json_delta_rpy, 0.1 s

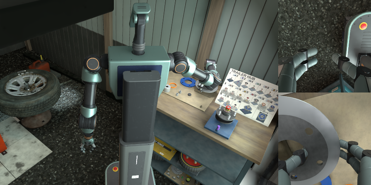R 404 -618 915, -2 2 -100, -59 81 3, 54, tips 0 -37 145, 12 34 146, -12 34 146. L 104 330 594, -2 12 -99, -8 -99 -12, 30, tips 0 24 145, 12 -23 147, -12 -23 147. Base. Camera -1014 168 2028, 77 -14 -62, -13 -99 6

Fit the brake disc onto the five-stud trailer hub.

{"right": {"grip": 0.31}, "left": {"grip": 0.24}}
